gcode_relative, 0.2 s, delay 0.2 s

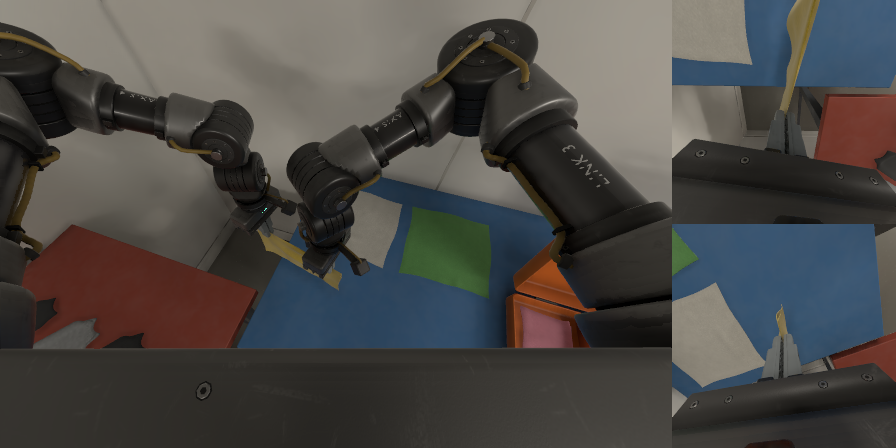R 352 17 149, 0 0 -100, -86 52 0, 2. L 448 173 149, 0 -1 -100, -85 52 0, 2. Base. Head 0 57. Camera 120 1 692, 54 0 -84, 0 -100 0

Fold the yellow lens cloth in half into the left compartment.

T1 G91 G1 X0.7 Y0.1 Z0.1 A0.0 B0.0 C0.0 S3.7
T2 G91 G1 X1.3 Y0.6 Z-0.1 A0.0 B0.0 C0.0 S0.6
